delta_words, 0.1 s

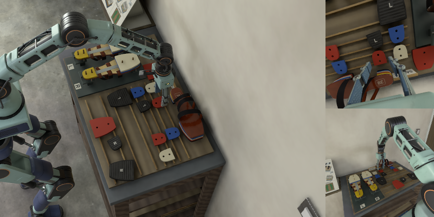R 64 1540 1041, 0 100 1, -38 -1 93, 62. Base. Camera 1612, 4 84 54, 100 -5 0

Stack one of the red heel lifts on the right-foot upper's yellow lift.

R down 9 tipaway 0
